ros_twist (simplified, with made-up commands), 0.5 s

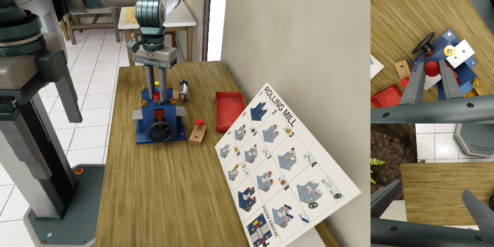R 368 -477 1139, 0 0 -100, 0 100 0, 128. L 489 -97 996, 0 0 -100, -92 40 0, 29. Base. Camera 593 -789 1424, -1 79 -62, 100 2 0

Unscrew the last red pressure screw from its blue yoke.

right_twist: {linear: {x: 0.000, y: 0.000, z: 0.000}, angular: {x: 0.00, y: 0.00, z: 0.00}}
right_gripper: {position: 0.128}
left_twist: {linear: {x: 0.000, y: -0.001, z: 0.000}, angular: {x: 0.00, y: 0.01, z: -1.82}}
left_gripper: {position: 0.044}
cmd_vel: {linear: {x: 0.000, y: 0.001}, angular: {z: 0.002}}
